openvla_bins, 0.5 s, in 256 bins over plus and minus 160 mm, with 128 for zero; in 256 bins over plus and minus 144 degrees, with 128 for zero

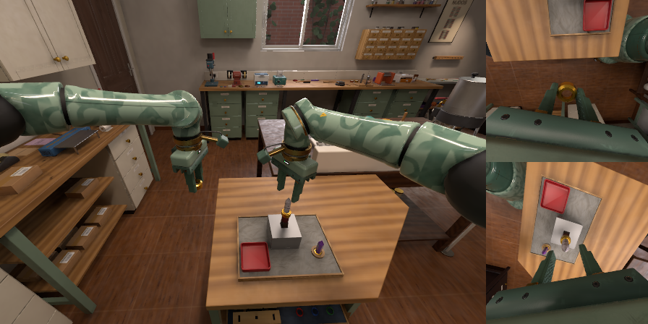R 125 83 530, 0 83 55, -54 -47 70, 46. L -134 60 542, 1 84 55, -23 53 -82, 35. Base. Camera 578, 0 -83 -56

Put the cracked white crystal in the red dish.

131 136 132 128 128 128 107 128 128 128 128 128 128 0 128 128 128
